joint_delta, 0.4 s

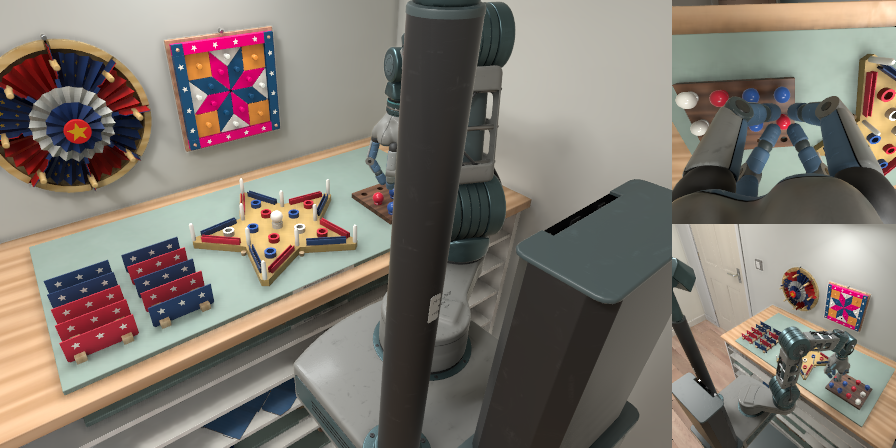R joints 63 -37 3 116 -7 63 -60, 425 -259 111, 0 6 -100, 75 65 4, 19, tips 0 -19 157, 20 0 157, 0 19 158, -20 0 158. Torso joints 555. Base. Camera -294 425 630, 68 -49 -55, -59 -81 -1

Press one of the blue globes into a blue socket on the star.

R415587442587567460417499t500499500i500500500m500501500r500500500 B500500500
